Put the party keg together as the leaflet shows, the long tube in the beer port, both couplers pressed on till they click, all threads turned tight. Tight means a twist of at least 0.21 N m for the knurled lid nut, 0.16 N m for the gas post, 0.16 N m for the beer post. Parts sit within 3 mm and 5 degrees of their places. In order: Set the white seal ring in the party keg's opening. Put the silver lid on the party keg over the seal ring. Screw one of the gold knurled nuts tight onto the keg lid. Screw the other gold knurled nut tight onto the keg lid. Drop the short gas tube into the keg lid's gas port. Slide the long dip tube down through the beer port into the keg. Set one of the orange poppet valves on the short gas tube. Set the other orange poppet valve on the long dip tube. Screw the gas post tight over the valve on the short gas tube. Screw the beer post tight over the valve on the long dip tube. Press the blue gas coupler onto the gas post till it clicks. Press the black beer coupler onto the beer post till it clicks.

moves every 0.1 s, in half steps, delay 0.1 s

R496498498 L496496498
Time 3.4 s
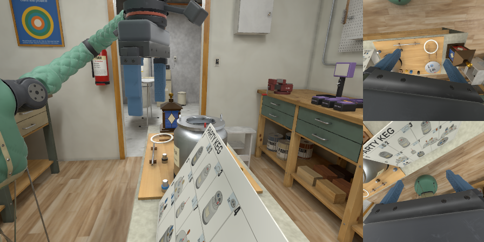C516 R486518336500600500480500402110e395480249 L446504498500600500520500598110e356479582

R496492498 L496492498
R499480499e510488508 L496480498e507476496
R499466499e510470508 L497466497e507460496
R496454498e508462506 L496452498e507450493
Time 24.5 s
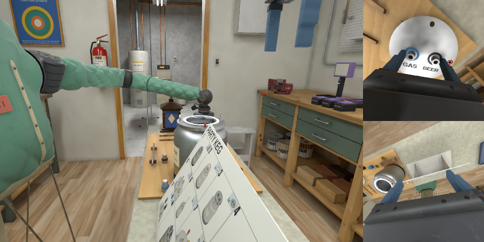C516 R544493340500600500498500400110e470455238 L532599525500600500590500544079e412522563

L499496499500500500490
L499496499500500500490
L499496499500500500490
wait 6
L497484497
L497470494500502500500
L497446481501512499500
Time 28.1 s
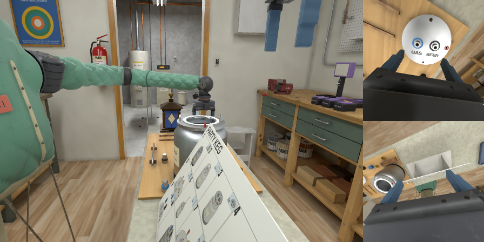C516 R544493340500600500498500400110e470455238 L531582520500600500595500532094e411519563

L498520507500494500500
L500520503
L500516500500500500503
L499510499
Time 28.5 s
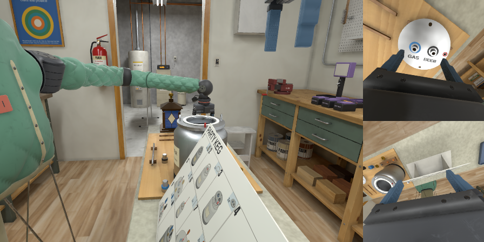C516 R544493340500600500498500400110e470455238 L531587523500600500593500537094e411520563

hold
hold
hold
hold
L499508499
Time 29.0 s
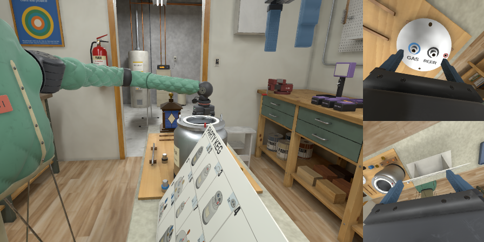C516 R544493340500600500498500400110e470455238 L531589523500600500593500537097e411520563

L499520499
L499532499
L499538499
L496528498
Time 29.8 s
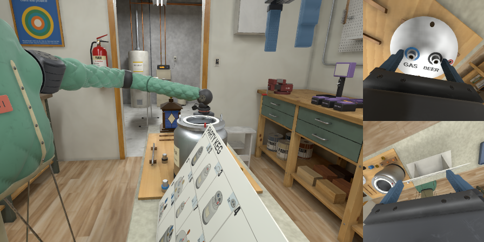C516 R544493340500600500498500400110e470455238 L531599523500600500593500537097e412523563

hold
L499496499500498500460
L499496499500498500460
L496496498501500499460
L496496498501500499460
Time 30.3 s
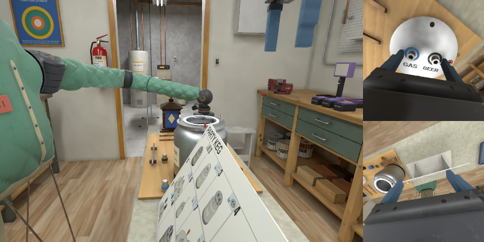C516 R544493340500600500498500400110e470455238 L531599523500600500593500538084e412523563

L499496499500500500460
L499496499500500500490
L499496499500500500490
L499496499500500500490
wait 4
L499484499e513496496
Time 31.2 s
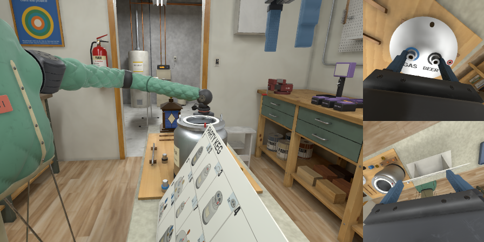C516 R544493340500600500498500400110e470455238 L531599523500600500593500538079e412523563

L497470494500502500500
L497448481500510500500
L495430464500520500500
L493410444499532499500
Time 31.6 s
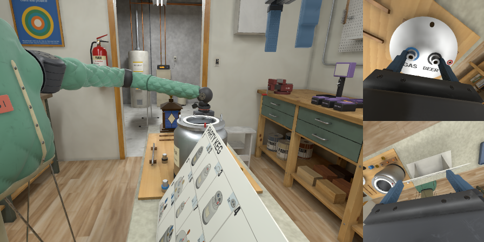C516 R544494340500600500498500400110e470455238 L531595521499600500594500534079e412521563

L491404430499542499500
L491404424500546500500
L491404422500546500500
L491404422500546500500
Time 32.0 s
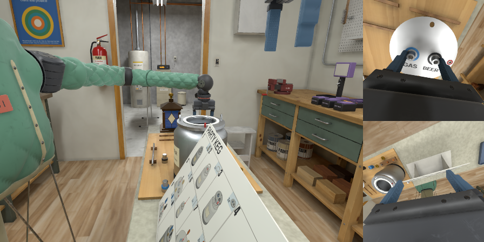C516 R544493340500600500498500400110e470455238 L529576507500600500600500505079e414519562

L491404422500546500500e546488485
L490402423499546499500e549488483
L490400420499548499500e551490481
L490408417500548500500e558492477
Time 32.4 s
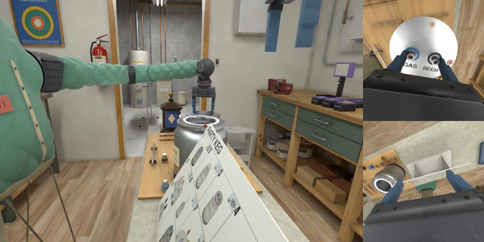C516 R544493340500600500498500400110e470455238 L527557491500600500595500470079e421516560

L490412412500550500500e565488474
L488424403500550500500e570492470
L488436397499550499500e575494464
L487450387499552499500e580496457
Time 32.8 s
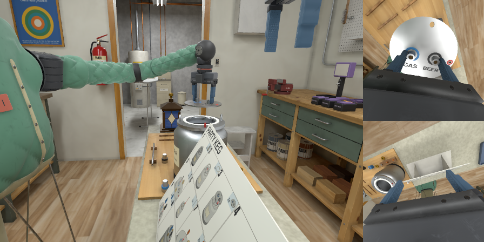C516 R544494340500600500498500400110e470455238 L524540473500600500578500438079e432513555

L485466387500548500500e582502453
Re511502512 L485476385500546500500e581500449
Re511508512 L483488383500548500500e582504445
L486488389499544499500e575478446
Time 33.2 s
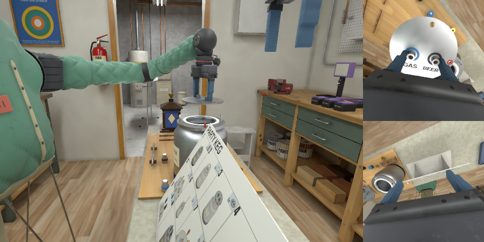C516 R544494340500600500498500400110e470455238 L521534448500600500549500413079e448512546

L487492396500540500500e569474448
L486490413500534500500e561488451
L489492431499528499500
L493502453499520499500
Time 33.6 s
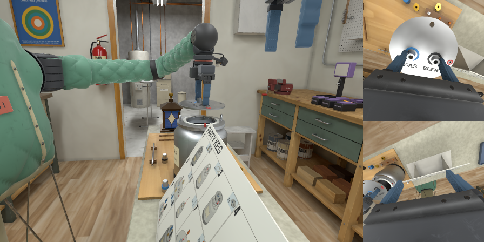C516 R544493340500600500498500400110e470455238 L518534426500600500520500402079e462508535

L494510470500512500500
L497512484
L497508494
L497502500
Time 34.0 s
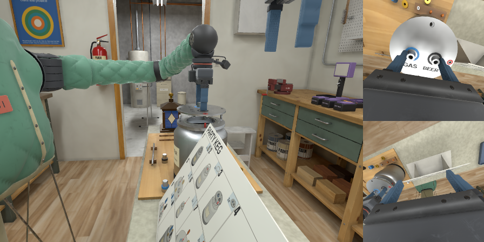C516 R544493340500600500498500400110e470455238 L517537419500600500509500400079e466510531

hold
hold
hold
hold
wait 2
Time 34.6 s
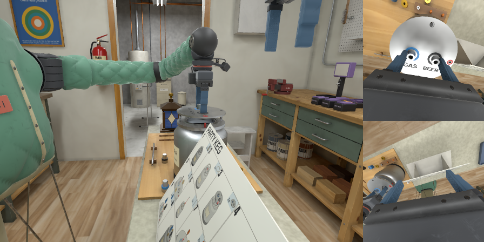C516 R544493340500600500498500400110e470455238 L517538419500600500509500400079e466511531

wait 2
L497492497
L497494497
L497498497
L499500499
L499502499
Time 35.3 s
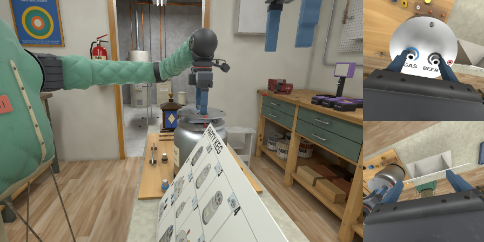C516 R544493340500600500498500400110e470455238 L517539419500600500509500400079e466511531

L497500497
L496500498
L496500498
hold
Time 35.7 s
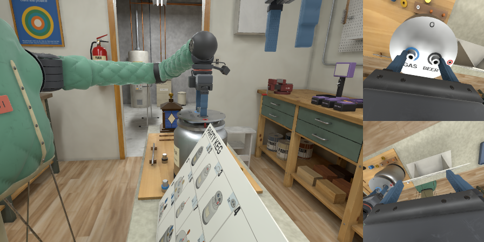C516 R544493340500600500498500400110e470455238 L517541419500600500510500400079e466512531

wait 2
L499494499
L499498499
L497504497
L497508497
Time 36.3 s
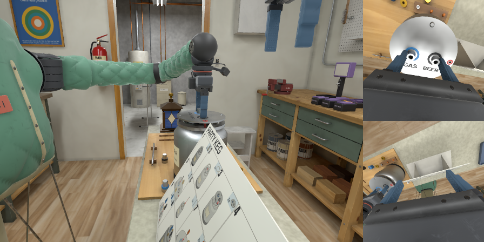C516 R544493340500600500498500400110e470455238 L517542419500600500510500400079e466513532

L497506497
L497500500
hold
L497494497
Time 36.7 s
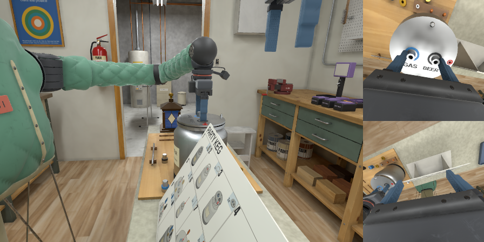C516 R544493340500600500498500400110e470455238 L517545419500600500509500400079e465514532

hold
hold
L499498499500500500511
hold
hold
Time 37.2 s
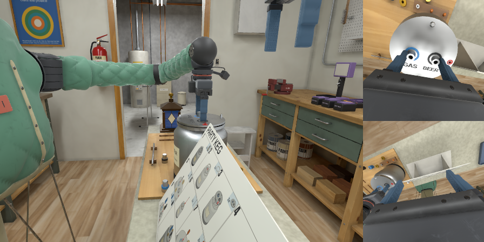C516 R544493340500600500498500400110e470455238 L517545419500600500509500400079e466514532

hold
hold
hold
L496484498
L496470498
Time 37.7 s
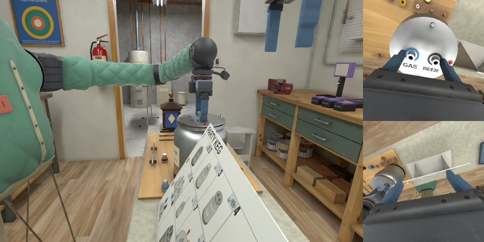C516 R544494340500600500498500400110e470455238 L517545419500600500509500400090e465514532

L501454501e509478492
L508446509500498500496
L521454527500486500500
L536472546500474500489
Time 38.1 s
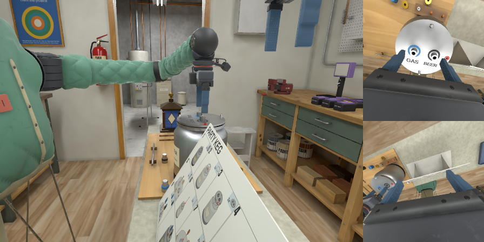C516 R544493340500600500498500400110e470454238 L518537420500600500510500401090e466509532

L552486566500464500500
L563498578500458500494
L561518577500456500500
L553540568501454499491
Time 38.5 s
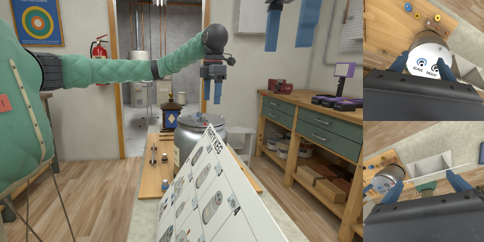C516 R544493340500600500498500400110e470455238 L529534434500600499535500406073e461509536

L543568553501448499500e490526507
Re511512509 L533590543501444499494e491532508
L521606529501446499500e491538505
L513610518501452499493
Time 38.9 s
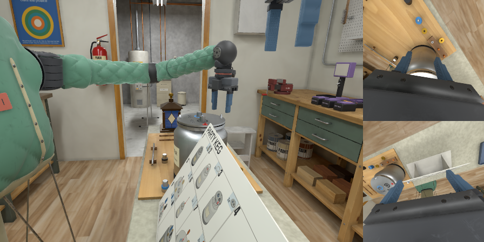C516 R544493340500600500498500400110e470455238 L540548447500600500568500427058e456513540

L511608512501456499500
L508612512501456499495
L508604512501458499500
L508588509500464497500
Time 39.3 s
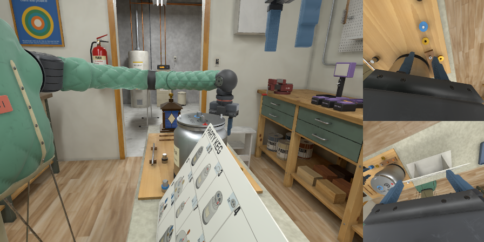C516 R544493340500600500498500400110e470455238 L543574450499600500590501456046e454523540

L504574504499474499500e505532490
L500556503500484500500e508520490
L499536501
L499518499
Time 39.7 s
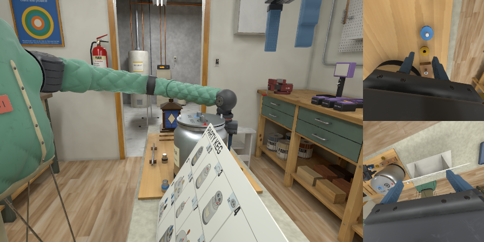C516 R544493340500600500498500400110e470455238 L545592452500600500597500476046e453529540

L499506499
hold
L497496497
hold
hold
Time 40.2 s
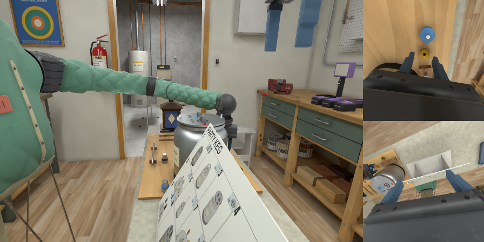C516 R544493340500600500498500400110e470455238 L545595452500600500597500476046e453531540

hold
L500504497
L503514497500502500500
L501524499
L499528499500502500500
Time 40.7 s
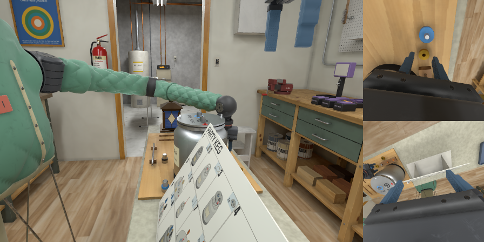C516 R544493340500600500498500400110e470455238 L545597452500600500597500475046e454531539

L499522499
L499510499
L499502499
L497500497
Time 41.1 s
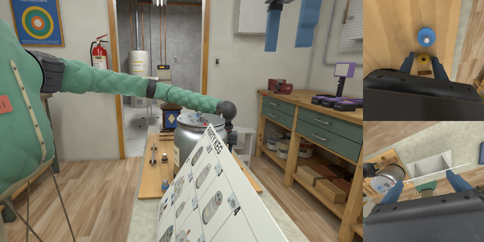C516 R544493340500600500498500400110e470455238 L545602452500600500597500475046e454534539

hold
L499496499
hold
hold
L499496499501500499460
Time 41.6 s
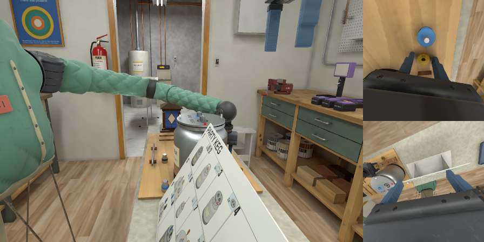C516 R544493340500600500498500400110e470455238 L545602452500600500597500475046e454534539

L499496499501500499460
L497496497500500500460
L497496497500500500463
hold
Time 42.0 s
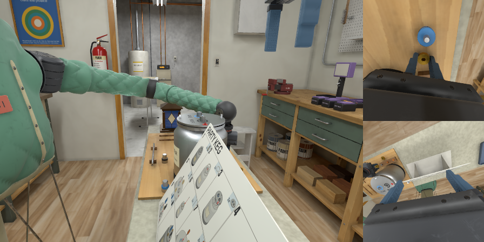C516 R544493340500600500498500400110e470455238 L545602452500600500597500475028e454534539

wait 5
L497486500
L497470500500496500500
L497446497500480500500
L496426496500462500500
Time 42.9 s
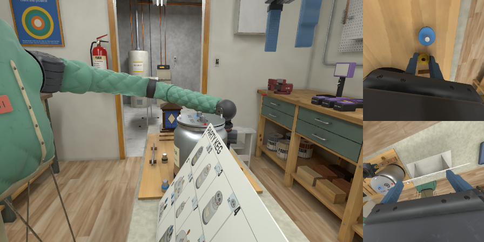C516 R544493340500600500498500400110e470455238 L545600452500600500597500476028e453533539

L495408494500442500500e511472498
L492394494500426500500
L492386494500418500500
L490384492500414500500
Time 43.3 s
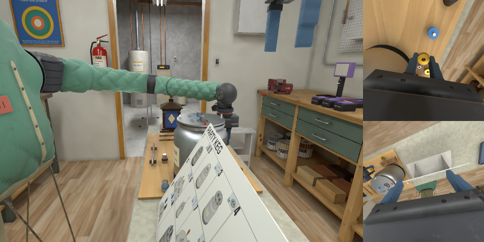C516 R544493340500600500498500400110e470455238 L544581451500600500598500518028e454527540

L490386492501414501500
L492386494501416501500e522464488
L492390491500418500500e522464486
L488392489500416500500e520468487
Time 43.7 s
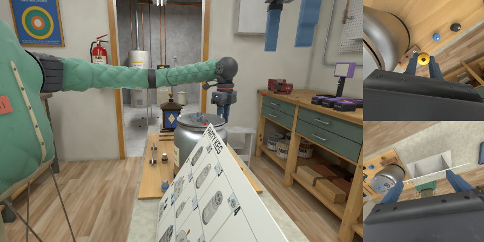C516 R544493340500600500498500400110e470456238 L543556450500600500567500574028e455519540

L480404483500416500500e519468485
L471414477500416500500e521474484
L462426470500418500500e516474488
L450444462500416500500e513482491
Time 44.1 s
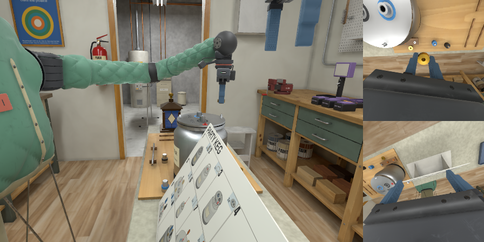C516 R544493340500600500498500400110e470454238 L539535447500600500510500600028e457511539

L439456453500414500500
L429470445500416500500
L421484439500416500500e506468495
L417492435500418500500e506460495
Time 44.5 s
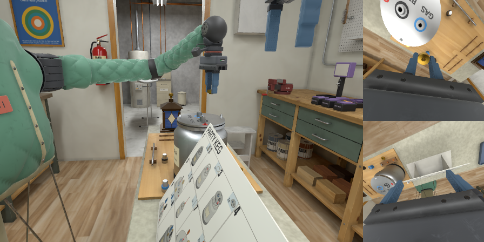C516 R544493340500600500498500400110e470455238 L526526438501600500448500585028e458507538

L417494435499420501500e513478488
L421498439499426501500e519492483
L433498447500438500500e521490481
L444500456500448500500
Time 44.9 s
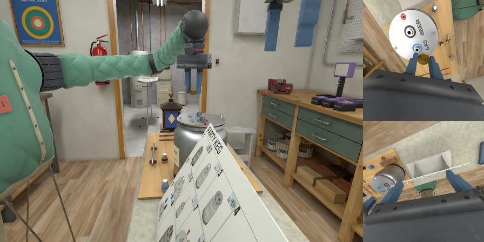C516 R544493340500600500498500400110e470455238 L508525425500600500409500541028e460500537

L462506470499464501500
L477514483499480501500
L488518492
L494516497500498500500
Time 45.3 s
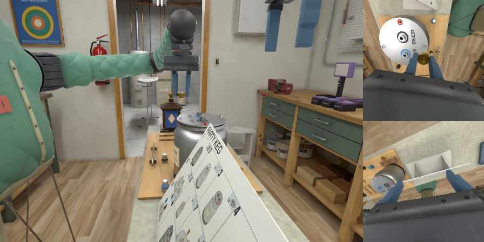C516 R544493340500600500498500400110e470455238 L500527418500600500401500513028e462499535

hold
L497500497
hold
hold
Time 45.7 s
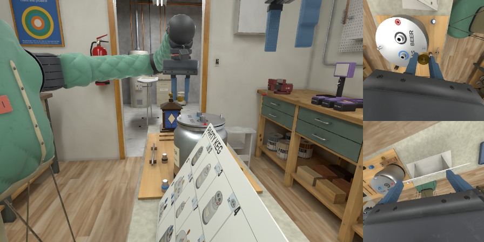C516 R544493340500600500498500400110e470455238 L499530418500600500401500512028e462500535

hold
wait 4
L499508499
L497520497
L497532497
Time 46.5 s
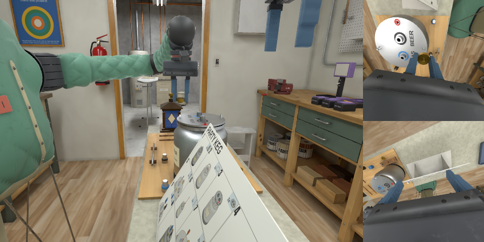C516 R544493340500600500498500400110e470455238 L499532418500600500401500512028e462501535

L497538497
L497532497
L497520497
L497510497
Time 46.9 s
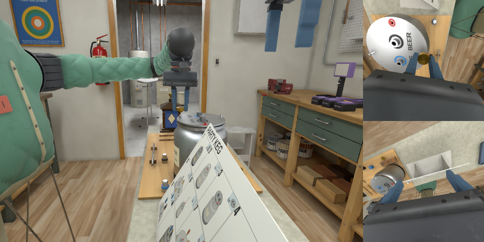C516 R544493340500600500498500400110e470455238 L499539417500600500401500512028e461504536

L497508497
L497508497
L497510497
L499512499
